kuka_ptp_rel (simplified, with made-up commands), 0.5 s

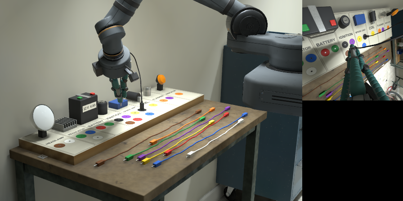R joints 12 -40 51 97 -62 56 27, 625 2 125, 20 -51 -84, 33 -77 55, 14. Torso joints 877. Base. Camera -179 1340 585, 44 -85 -29, -89 -46 1

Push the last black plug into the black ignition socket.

PTP_REL {A1 0.07, A2 0.29, A3 3.05, A4 -1.64, A5 -0.86, A6 -1.24, A7 1.67}
GRIP(0.0)
